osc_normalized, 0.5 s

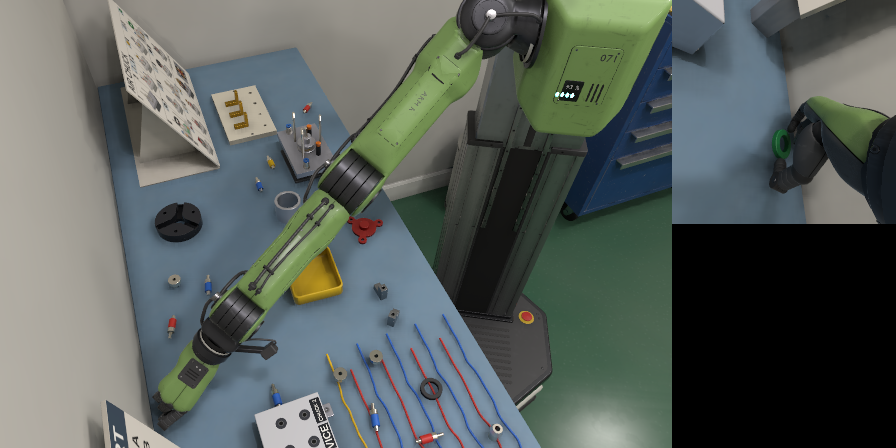R 582 -615 2, -14 -48 -87, 96 -29 0, 30, tips 16 16 107, 16 78 108, 7 43 74, -10 40 66. Base. Camera 939 -286 927, -65 -10 -76, -15 99 1

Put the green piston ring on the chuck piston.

[0.001, 0.002, -0.007, 0.000, 0.000, 0.000, 0.52, -0.002, 0.031, -0.006, 0.000, -0.028, 0.000, 0.000, 0.000, 0.000, 0.000, 0.000, 0.000, 0.000, 0.000, 0.000]
